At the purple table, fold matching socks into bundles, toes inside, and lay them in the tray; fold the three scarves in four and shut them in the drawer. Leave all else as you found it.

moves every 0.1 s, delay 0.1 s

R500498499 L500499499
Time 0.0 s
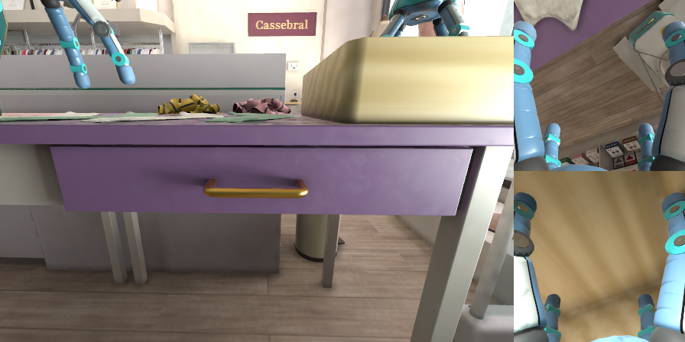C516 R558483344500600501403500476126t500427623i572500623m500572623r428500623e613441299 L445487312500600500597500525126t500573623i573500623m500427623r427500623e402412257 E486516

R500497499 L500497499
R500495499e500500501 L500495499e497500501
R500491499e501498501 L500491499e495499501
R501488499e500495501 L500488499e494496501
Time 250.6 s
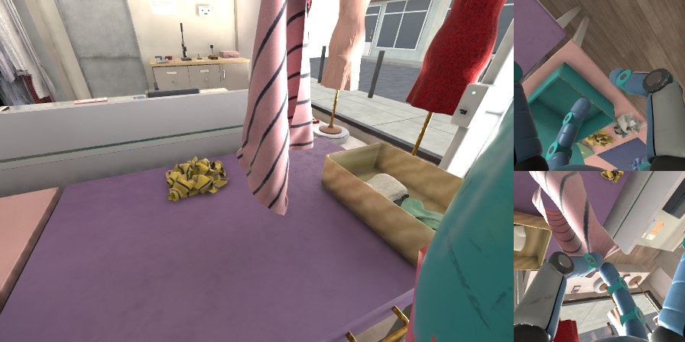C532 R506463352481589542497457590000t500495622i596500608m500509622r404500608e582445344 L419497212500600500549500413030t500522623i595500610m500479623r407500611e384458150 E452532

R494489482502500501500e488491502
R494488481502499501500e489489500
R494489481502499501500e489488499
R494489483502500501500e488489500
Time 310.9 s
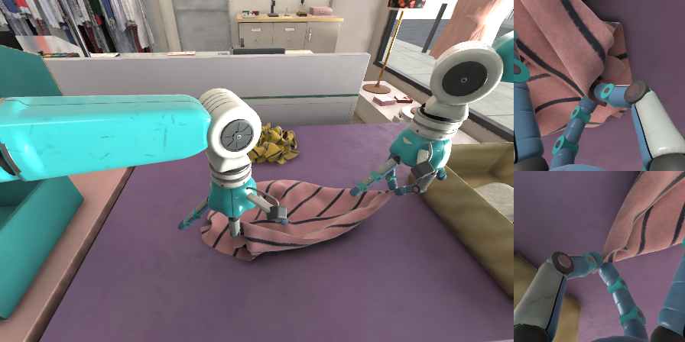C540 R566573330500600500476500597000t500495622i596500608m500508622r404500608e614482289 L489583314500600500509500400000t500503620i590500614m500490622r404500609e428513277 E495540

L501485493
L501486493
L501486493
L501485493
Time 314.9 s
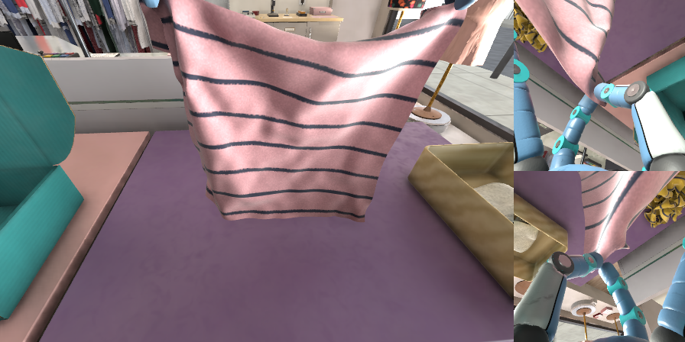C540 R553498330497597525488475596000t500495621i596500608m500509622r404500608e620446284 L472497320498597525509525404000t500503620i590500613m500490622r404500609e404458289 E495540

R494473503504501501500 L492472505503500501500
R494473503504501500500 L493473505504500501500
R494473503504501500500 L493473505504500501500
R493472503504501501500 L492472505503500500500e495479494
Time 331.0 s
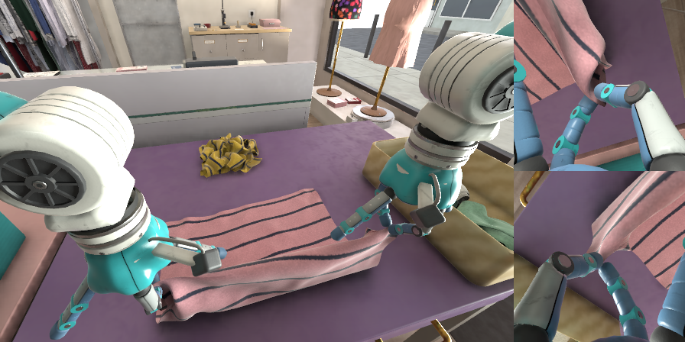C538 R549565307500600500472500596000t500495622i596500608m500508622r404500608e614478302 L466571284500600500551500414000t500503620i592500612m500490622r404500609e398500264 E485538

R497510511 L497508509
R497511510 L498509507
R497512509 L498509506
R498513507 L498509506
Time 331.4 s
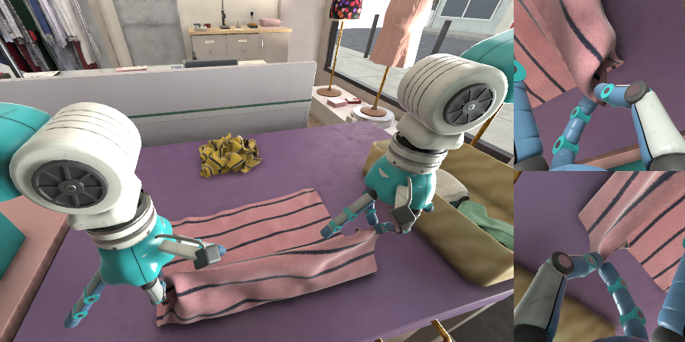C538 R547571312500600500472500596000t500495622i596500608m500508622r404500608e611481303 L465576288500600500551500414000t500503620i592500612m500490622r404500609e399501264 E485538

R498513507 L498509505
R497513507 L499509504
R498512508 L499509505
R498513508 L499509505
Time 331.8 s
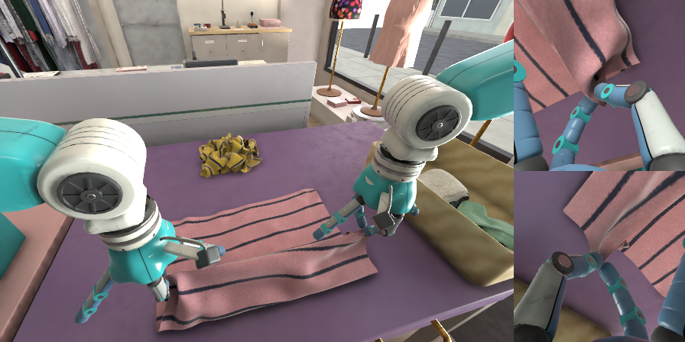C538 R546577315500600500472500596000t500495622i596500608m500508622r404500608e608485304 L464580291500600500551500414000t500503620i592500612m500490622r404500609e401503264 E485538

R498513507 L499509505
R498513507 L498509505
R498511507 L498508505
R498506504
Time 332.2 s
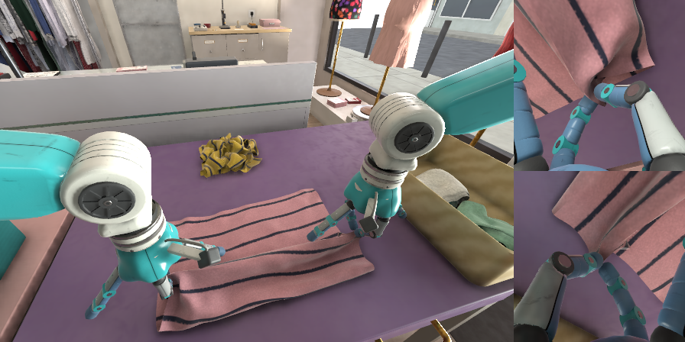C538 R546584319500600500472500596000t500495622i596500608m500508622r404500608e605490305 L463585293500600500551500414000t500503620i592500612m500490622r404500609e402505263 E485538

L500500500
hold
R501499499
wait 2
Rt500486502m500510502 Lt500517503i503500497m500491501
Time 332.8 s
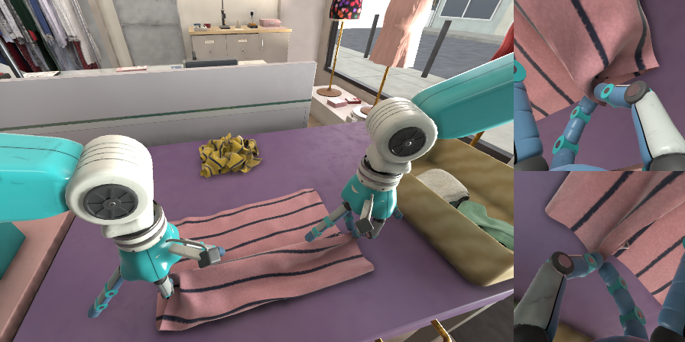C538 R545585320500600500472500596000t500495622i596500608m500508622r404500608e604491305 L463586294500600500551500414000t500503620i592500612m500490622r404500609e403505263 E485538

Rt500480502m500515502 Lt500523503m500486501
Rt500479502m500517502 Lt500523503m500485502
Rt500493501m500508501 Lt500507501i505500495m500493501
Rt500501500m500501500 Lt500498500i506500495m500499500
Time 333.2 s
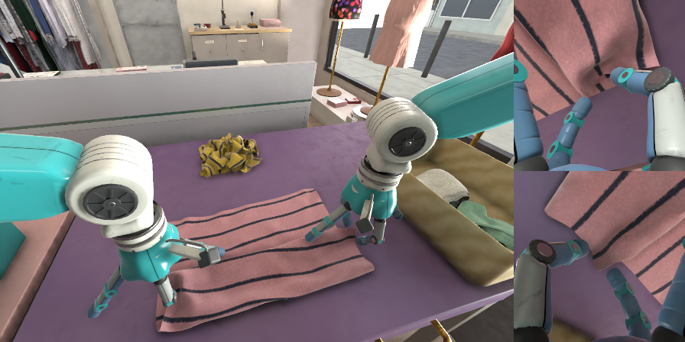C538 R545585320500600500472500596032t500476623i596500608m500521623r404500608e604491305 L463586294500600500551500414033t500525623i592500612m500479623r404500609e403505263 E485538

Lt500495500
Li503500497
Rt500501500
Li501500499
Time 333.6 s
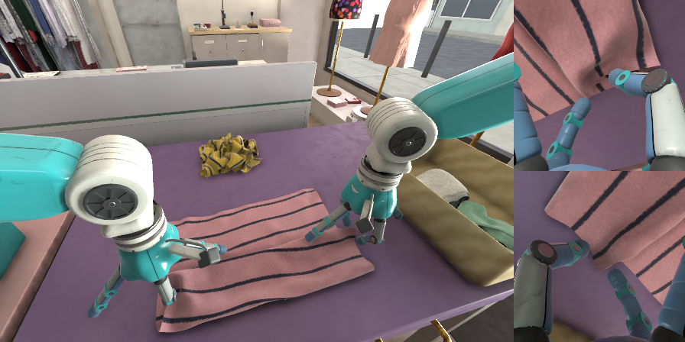C538 R545585320500600500472500596029t500479623i596500608m500521623r404500608e604491305 L463586294500600500551500414028t500521623i595500609m500479623r404500609e403505263 E485538

Li503500497
Li503500497
hold
hold
Li503500497
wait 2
R499492501500494500500 L500492501500508500500
R499485503500488500500 L500484503500515500500
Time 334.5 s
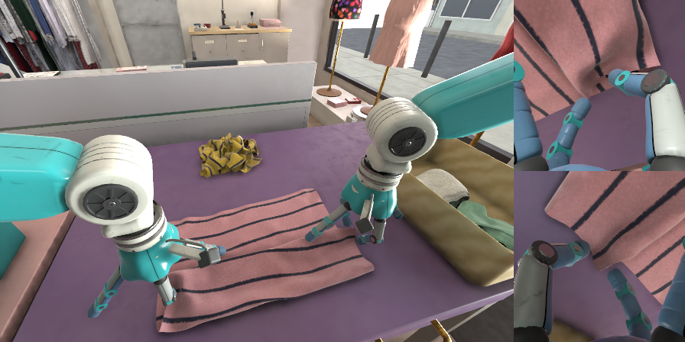C538 R545585320500600500472500596028t500479623i596500608m500520623r404500608e604491305 L463586294500600500551500414028t500520623i594500611m500479623r404500609e403505263 E485538

R499482505500486501500 L499481505500518500500
R498483505500486501500e499485505 L498482505500518500500e497483508
R498482505500486500500 L498481504499518500500
R499483504500485500500 L498482504499518500500
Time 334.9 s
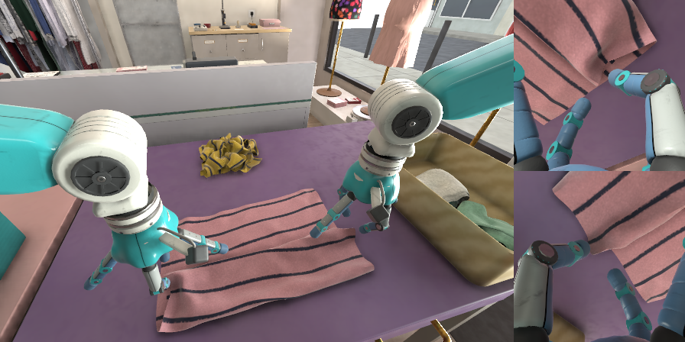C538 R544578322499600500454500589028t500479623i596500608m500520623r404500608e604485306 L463579296500600500528500404028t500520623i594500611m500479623r404500609e401499266 E485538

R498488505500485500500 L498487506500517500500
R497493508500484500500 L498493508500517501500
R496497509500484500500 L498497509500518501500
R496497510500484500500 L498497509500518500500
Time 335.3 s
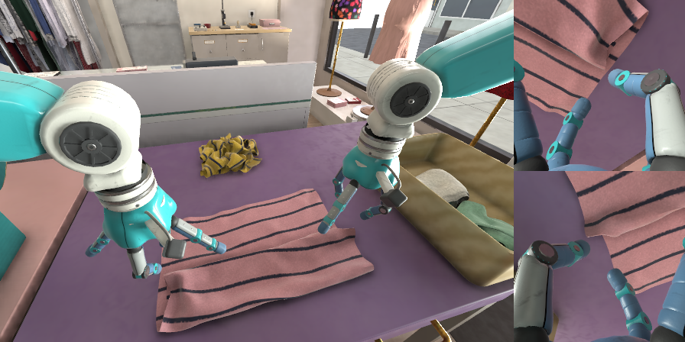C538 R544574325500600500434500575028t500479623i596500608m500520623r404500608e603481308 L462574299500600500501500400028t500520623i594500611m500479623r404500609e401494268 E485538

R496497510500483500500 L497497508500517500500
R496498510500483500500 L496497508500518500500
R496498510500483500500 L497497509500518500500
R496497510500483500500 L497498509500518500500
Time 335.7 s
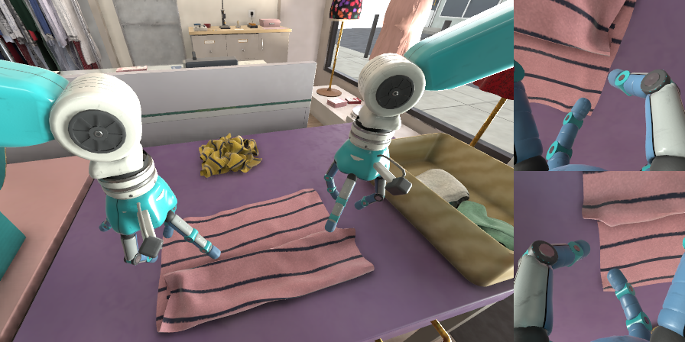C538 R542573329500600499417500556028t500479623i596500608m500520623r404500608e600481310 L460573303500600500473500404028t500520623i594500611m500479623r404500609e402492270 E485538

R497497509500484500500 L498498509500518500500
R497498509501484501500 L497497509500518500500
R496498509500484501500e492497504 L497497508500517500500
R496497510500483500500 L497498508500517501500
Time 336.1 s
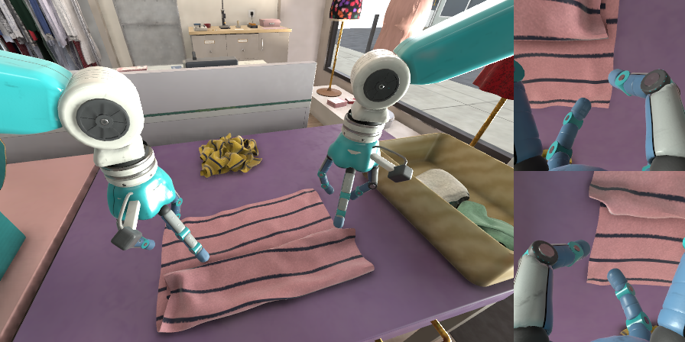C538 R540573334500600500406500533028t500479623i596500608m500520623r404500608e597480311 L459573307500600500448500415028t500520623i594500611m500479623r404500609e403490271 E485538

R496497510501483500500 L497498509500518501500e505494504
R497498509500484500500 L497497509500518500500e504494504
R497497510500483500500 L498497509500518500500
R496497510500483500500 L497498508500517500500
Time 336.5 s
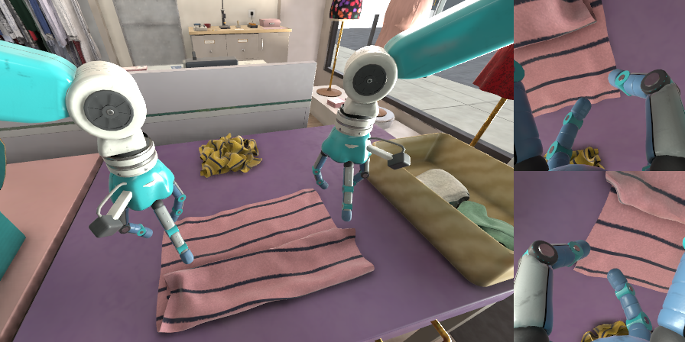C538 R538572339500600499400500508028t500479623i596500608m500520623r404500608e594479312 L457572312500600500427500432028t500520623i594500611m500479623r404500609e404488272 E485538

R496497510500483500500 L497497508500518500500
R496498509500483500500 L497497509500518500500
R496498509501484500500 L497497509500518500500
R496498509501484501500 L498498508500518500500
